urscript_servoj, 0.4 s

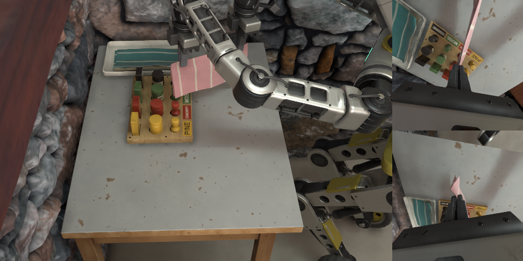R joints 113 -15 -87 47 -74 100 10, 459 122 208, 7 1 -100, -81 59 -5, 2. L joints 105 32 -79 57 88 -109 -101, 567 265 207, 8 1 -100, -81 59 -6, 2. Torso joints 231. Base. Camera 16 1103 1004, 35 -58 -74, -86 -51 0
servoj([1.9783, -0.2625, -1.5238, 0.8241, -1.2966, 1.7519, 0.1789]) # right
rq_move(250) # right
servoj([1.8303, 0.5561, -1.3862, 0.9879, 1.5419, -1.8941, -1.7565]) # left
rq_move(249) # left
set_torso([0.231])
set_base([0.000, 0.000, 0.0000])

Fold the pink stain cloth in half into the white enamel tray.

servoj([1.9772, -0.2582, -1.5234, 0.8270, -1.2967, 1.7512, 0.1771]) # right
rq_move(254) # right
servoj([1.8308, 0.5511, -1.3875, 0.9829, 1.5400, -1.8944, -1.7569]) # left
rq_move(245) # left
set_base([0.000, 0.000, -0.0030])
